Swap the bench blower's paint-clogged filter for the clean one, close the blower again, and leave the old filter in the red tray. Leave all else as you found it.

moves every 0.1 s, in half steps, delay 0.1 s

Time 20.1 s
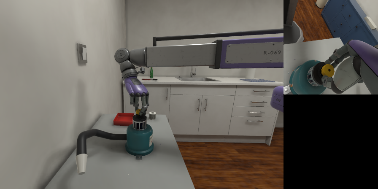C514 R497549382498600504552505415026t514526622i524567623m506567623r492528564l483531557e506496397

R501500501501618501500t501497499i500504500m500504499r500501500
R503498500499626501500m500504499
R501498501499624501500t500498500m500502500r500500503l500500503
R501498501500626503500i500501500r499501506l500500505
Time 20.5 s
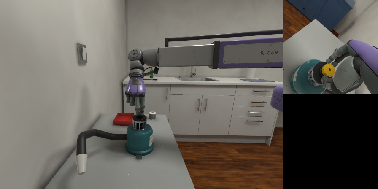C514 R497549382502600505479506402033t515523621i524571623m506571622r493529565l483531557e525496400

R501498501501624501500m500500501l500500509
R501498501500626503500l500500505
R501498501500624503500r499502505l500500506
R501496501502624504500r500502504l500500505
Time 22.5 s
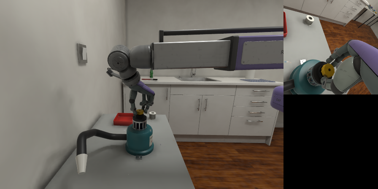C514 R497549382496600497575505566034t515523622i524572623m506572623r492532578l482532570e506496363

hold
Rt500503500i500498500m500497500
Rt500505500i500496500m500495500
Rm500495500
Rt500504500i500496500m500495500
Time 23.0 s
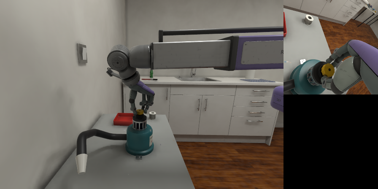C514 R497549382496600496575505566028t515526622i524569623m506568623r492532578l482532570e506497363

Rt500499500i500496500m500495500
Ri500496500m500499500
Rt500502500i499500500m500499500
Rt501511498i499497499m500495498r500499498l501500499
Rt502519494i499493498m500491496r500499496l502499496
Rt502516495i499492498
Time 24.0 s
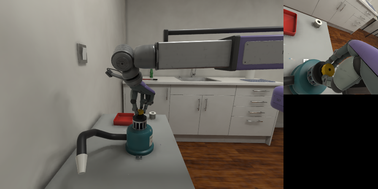C514 R497549382498600495545505589022t515528622i524566623m506565623r492530572l483530563e514497359

R501496501499374501500t501517494i499490498m499489496r500499496l501500496
R501496501499374501500t502520493m499488495r500499496
R501496501500374503500t502522492i499488497m499487495r500499496
R501496501500374503500i498488497m500488495r500499496l500501498
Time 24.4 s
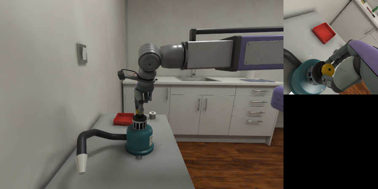C514 R497549382503600494474506596022t515528622i524566623m506565623r492529569l484530559e529496359

R503496500499376501500r500500496
R503496500499378501500
R503496500497376503500
R503496500497374503500t501521492r500500497
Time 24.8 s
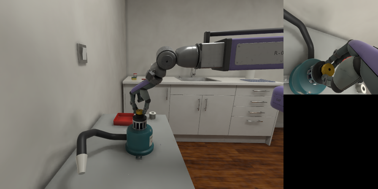C514 R497549382506600499407506536021t515529622i524566623m506565623r492529566l483531557e546496374

R503496500497376503500
R503496500497376500500
R503496500497374500500
R503496500497374500500
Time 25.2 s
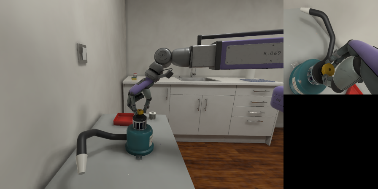C514 R497549382505600504411506456021t515529622i524566623m506565623r492528565l483531557e542496390

R503496500497374500500
R503496500496376499500
R504496501497376497500
R504494501497374497500
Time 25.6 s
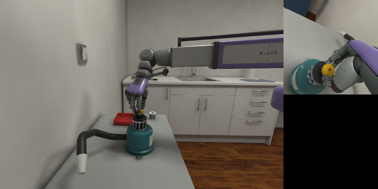C514 R497549382501600506473506404021t514529622i524565623m506565623r492528565l483531557e525496400

R504494501500376497500
R504496501500376497500
R504494501499402499500
R501494501499444499500
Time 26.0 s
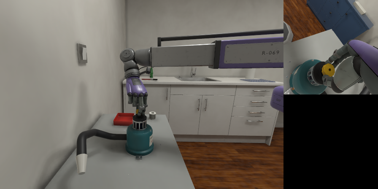C514 R497549382497600505550506414022t514528622i524565623m506565623r492528565l483531557e506496396

hold
hold
hold
Rt502511497i499494499m500493498r500500499l501500500
R504496501500502500500t500499500i499500500m499500500r500500501l500500501
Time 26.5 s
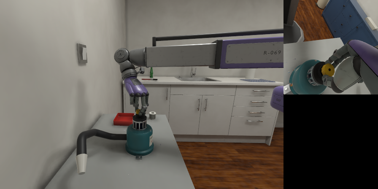C514 R497549382497600504557505418022t514528622i524565623m506565623r492528565l483531557e504496395

R504496501500504500500i500501500m500501500r499500500l500500501
R501496501500512500500r500500499l500500501
R501496501500548500500t500500499i500501500m501501500r500500499l500500499
R501498501501590501500i500501500m500501500l501500500
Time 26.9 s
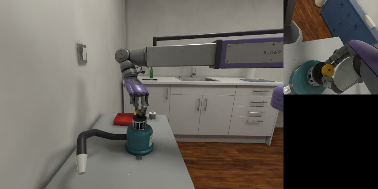C514 R497548382498600505546505412026t514526622i524567623m506567623r492528565l483531557e506496397

R503498503501618501500t500495500i500505500m500505500r500500501l500500501
R501498501499624501500t501496500i500506499m500506499r499501506l500500502
R501498501499624501500t501497501i500504500l500500508
R501500499500624503500i500501500m500501499l500500508
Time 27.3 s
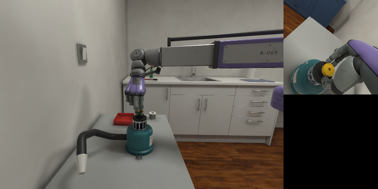C514 R497549383502600505479506402034t514523622i524572623m506572623r492529568l483531558e520496400

R503500500500624503500m500499500r500501504l499501510
R503498500500624503500t501501500r500501503
R501498501501626501500r500501503
R501498501501626501500r500501503
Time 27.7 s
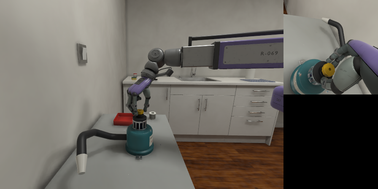C514 R497549382506600502409507459034t515523622i524572623m506572623r492530575l482531568e542496390

R501498501503624503500r500501503l501501502
R501496501503624503500l501501502
R500496500503622503500
R500496500503624503500
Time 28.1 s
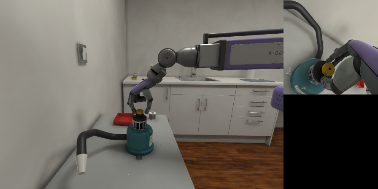C514 R497549382506600497408507539034t515523622i524572623m506572623r492531578l482532570e546496374

R500498500504624501500
R501498501503624500500
R501498501503626500500
R501498501503624500500
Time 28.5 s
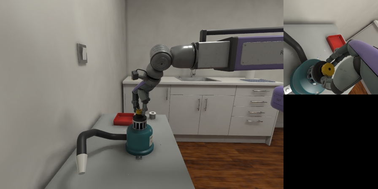C514 R497549382502600494458506590034t515523622i524572623m506572623r492531578l482532570e538496363

R501498501501624499500
R501498501501624499500
R501498501500624497500
R501498501500616497500
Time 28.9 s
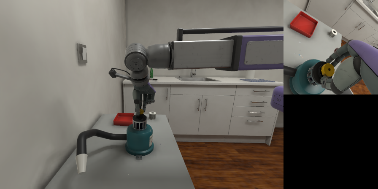C514 R497549382496600495548506588034t515523622i524572623m506572623r492531578l482532570e514496359

R501496501500578497500
hold
hold
hold
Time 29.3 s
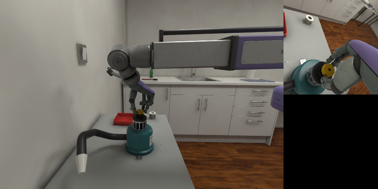C514 R497549382496600496575506566034t515523622i524572623m506572623r492531578l482532570e506496363

Rt500502500i500499500m500499500
Rt500505500i500496500m500495500
Ri500496500
Rt500505500i500496500m500495500
Rt500499500i500495500m500495500
Rt500499500m500495500
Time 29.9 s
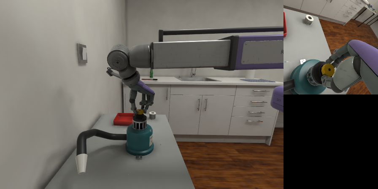C514 R497549382496600496574505567026t515526622i524568623m506568623r492531578l482532570e506496363

Rt500501500i500498500m500499500
Rt501512497i499497499m500497498r500499498l500500499
Rt502520493i499493498m500493496r500499496l501499497
Rt502525490i499490497m499489495l502499496
R501498501500494500500t501516495i499493499m499492498r500499496l502499496
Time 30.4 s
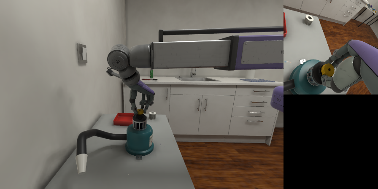C514 R497549382496600496574505567023t516528622i524566623m506566622r492531576l482532568e506496363

R503498503500454500500r500499496l502500496
R503498503500410500500i499492498r500499496l501499496
R503498503500382500500m501492497r500499496l501499496
R501498501500378500500t501518494i499491498m501492497r500499496l501499496
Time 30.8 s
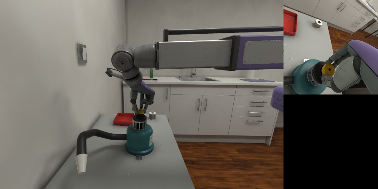C514 R497549382498600495553505585022t516528622i524566623m505566623r492530572l483531564e512496359

R501496501499376501500t501520493i498490498m500491496r500499496
R501496501499376501500t501522492m499489496r500499496l500500498
R501498501500374503500r500499496l500501498
R501498501500376503500i499489497r500500496
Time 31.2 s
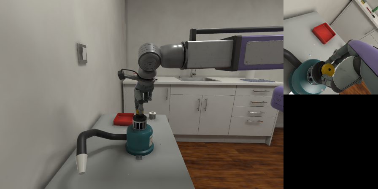C514 R497549382503600494474506596022t516529622i523566623m506565623r492529568l484530559e532496360

R503496500499374501500l500501499
R501496501499374501500
R501496501497374503500r499500497l500500499
R503496500497376503500
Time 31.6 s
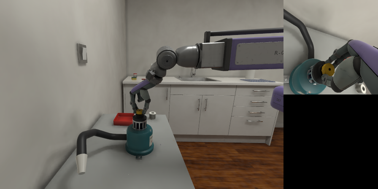C514 R497549382506600498411506545022t516529622i524566623m505565623r492528565l483531557e545496371

R503496500496376502500
R503496500497376500500
R501496501497374500500
R503496500497374500500
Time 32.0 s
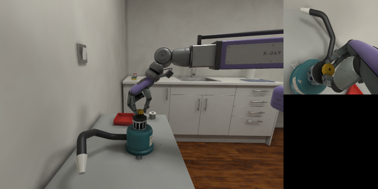C514 R497549382505600504411506456021t515529622i524566623m505566623r492528564l483531556e540496391

R503496500497374500500
R503496500496374499500
R503496500497374497500
R503496500499376499500
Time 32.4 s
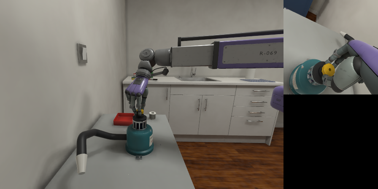C514 R497549382501600506474506404021t515529622i524566623m505566623r492528564l483531556e522496400

R503496500499376499500
R503494500499386499500
R503494500500424497500
R503496500
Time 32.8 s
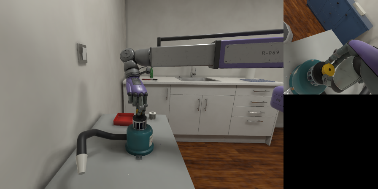C514 R497549382497600504544505410021t515529622i524566623m505566623r492528564l483531556e508496397

hold
R504496501500500500500
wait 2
Rt501511497i499494499m501494498r500500499
Rt501500500i500501500m500499500r500500499
R503496500500504500500t500499500m500501500r499500500
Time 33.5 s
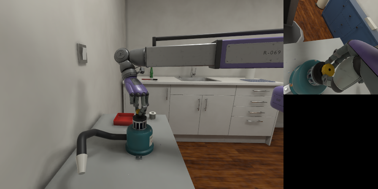C514 R497549382497600504556505418023t515527622i524566623m506566623r492528564l483531556e504496395

R501496501500512500500i500501500r499500500
R501498501501550501500t500500499i500501500m500501500r499500500
R501498501501590501500i500502500m500501500r500500499
R503498503500616500500t500496500i500505500m500505500r501500500l500500501
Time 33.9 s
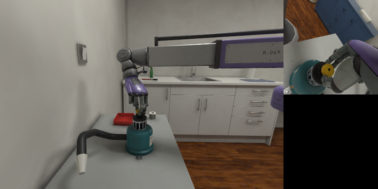C514 R497548382499600506530506405026t515526622i524568623m505567623r491528564l482531556e510496398

R501498501499624501500i500505500r500501505l500501505
R501500501499626501500m501504499r500501506l500500505
R503498500500624503500t500499500i500501500r499503507l500501509
R501498501501626501500r500502508l500500505
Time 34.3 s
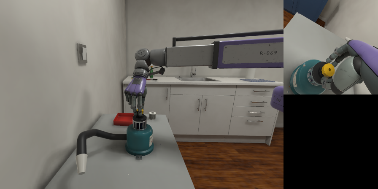C514 R497549382503600505460506409034t515523622i524572623m506572623r492529569l482531560e525496400

R501498501501626501500l500501508
R501498501500626503500r500501505
R503498500502624504500l500501505
R501498501503624503500
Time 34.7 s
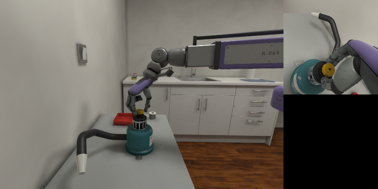C514 R497549383507600501405507469034t515523622i524572623m506573622r492531577l482532569e542496390

R500498500503624503500
R500496500503626503500
R500496500503624503500
R500496503503624503500
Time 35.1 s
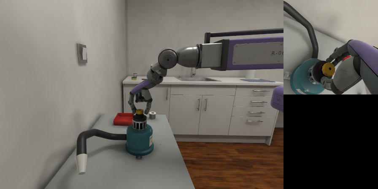C514 R497549382505600496418507557034t515523622i524572623m506573622r491532578l482532570e545496369

R500496503503624500500
R500496503503624500500
R500498500503626500500
R500498500503626500500
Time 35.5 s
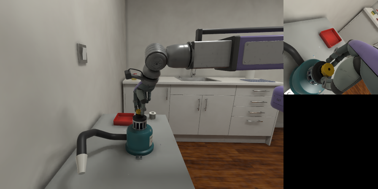C514 R497549382500600494487506599034t515523622i524572623m506573622r491532578l482532570e530496359

R501498501501626499500
R501498501500622497500
R501498501500616497500
R501498501500578497500
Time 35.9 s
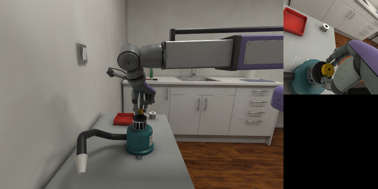C514 R497549382496600496563506577034t515523622i524572623m506573622r491532578l482532570e510496361

R501498501501536499500
hold
hold
hold
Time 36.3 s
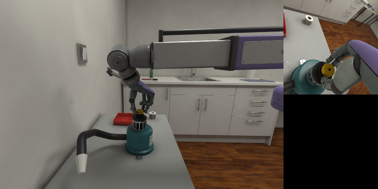C514 R497549382496600497575505566034t515523622i524572623m506573622r491532578l482532570e506496362

Rt500504500i500498500m500498500
Rt500505500i500496500m500496500
hold
Rt500504500i500496500m500496500
Rt500499500i500496500m500496500
Rm500496500
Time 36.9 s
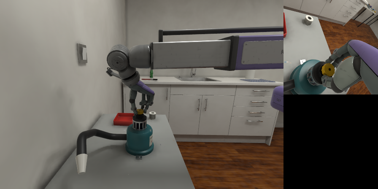C514 R497549382496600497575505566026t515526622i524567623m506568623r491532578l482532570e506496362

Ri499501500m500499500
Rt501510497i499497499m500498499r500499499
R501498501t502519494i499493498m500494497r500499496l501500497
Rt502521493i499491498m500491497l502499496
R503496503500476500500i499491498r500499496
R503496503499432501500m499491497r500499496l502500496
R503496503499394501500t503520494i499490498r500499496l501499496
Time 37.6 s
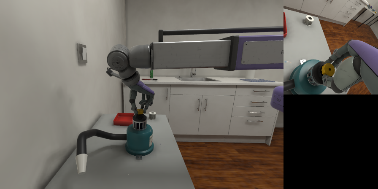C514 R497549382497600496568505574023t514528621i524566622m507566622r492530575l483531566e510496360

R501496501500378500500t503520493r500499496l501499496
R501496501500376500500t502521492i498489497m500491496r500499496l501499496
R501496501500376500500r500499496
R501494501499376501500r500499496l500500498
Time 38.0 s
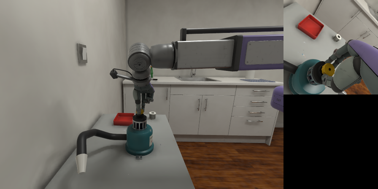C514 R497549382501600494494506600022t516529622i524566623m506565622r492529570l484530561e529496359

R501494501499376501500r500499496l500500498
R501494501497376503500
R501496501499376504500t501520493r500500496l500501499
R501494501497376503500
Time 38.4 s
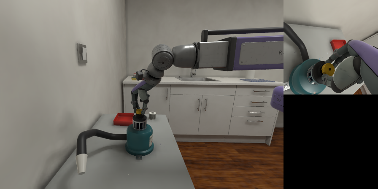C514 R497549382506600497422507563022t516529621i524567623m506566622r492528567l483530558e545496370

R501494501497376503500
R501494501497378503500
R503494500497376503500r500501497l501500500
R501494499497376500500
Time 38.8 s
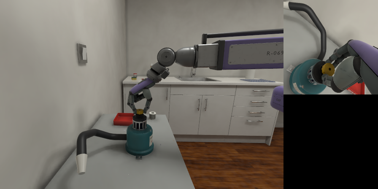C514 R497549382506600502401506485022t516529622i524567623m506566622r492528565l483531557e545496386

R501494499497374500500
R501494499497376500500
R503494500497376500500
R503494500499376499500
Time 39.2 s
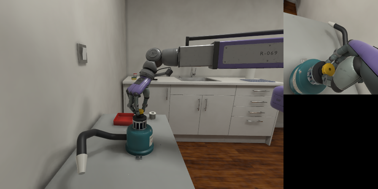C514 R497549382503600505437506423022t515529622i524567622m506566622r492529564l483531556e534496396

R503494500499376499500
R503494500499376499500
R503494500500374497500
R503494500500400497500t500520493
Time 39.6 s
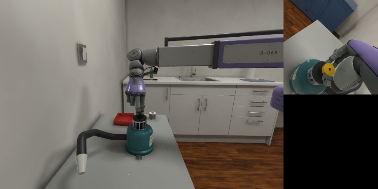C514 R497549382498600505525506403022t515529622i523567622m506566622r492529564l483531556e510496398

R503494500500446497500
hold
hold
hold
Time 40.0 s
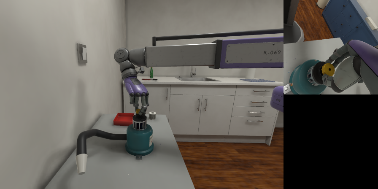C514 R497549382497600504557505418022t514529622i523567622m506566622r492529564l483531556e504496395

Rt500511497i499494499m500495499r500500499
R504494501500502500500t501500500i500501500m500501500r499500500l500500501
R504494501500504500500t500499500r499500500l499500500
R503494500500512500500i500501500r500500499l501500500
R501498501500548500500t500500499i500501500m500501500r500500499l501500500
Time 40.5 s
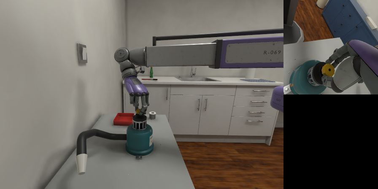C514 R497548382497600505556505417026t514527622i524568623m506567622r492529564l483531557e505496395

R501500501500590500500i500502500l501500500
R503500503499618501500t501498499i500503500m500503500
R503498500500624503500i500502500m500503500
R501498501500624503500t500498500i500499500m500501500
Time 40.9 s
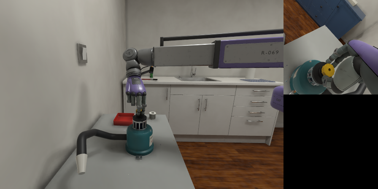C514 R497548382500600506509505401028t514526621i524569622m506569622r492529564l483531556e515496400

R500498500501624501500t500498500i500499500m500501500r500501506l500501504
R501498501500624503500i500501500m500501500l500500505
R501498501500624503500l500501510
R503498503500624503500r499501508l499501507
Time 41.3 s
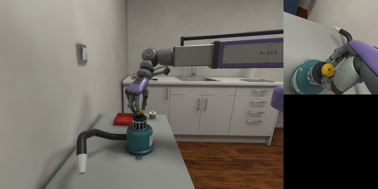C514 R497548382505600504426506433032t514523621i524570623m506571622r492530569l483531560e539496393

R501498501501622501500t501500501r499501503l500500504
R503498500503622503500i500501501r499501503l500501502
R500498500503624503500r500501503l500501502
R501498501503624503500i500501500r500501503
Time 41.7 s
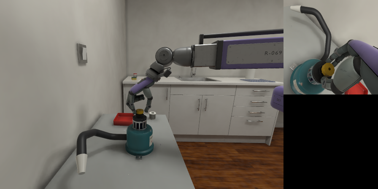C514 R497549382507600499401507510033t515523622i524572623m506572622r491531574l482532566e547496378

R500498503503624503500l500501502
R501496501504626501500r500500502l500500504
R500496500503624500500r500500501
R499496501503624500500l500500501
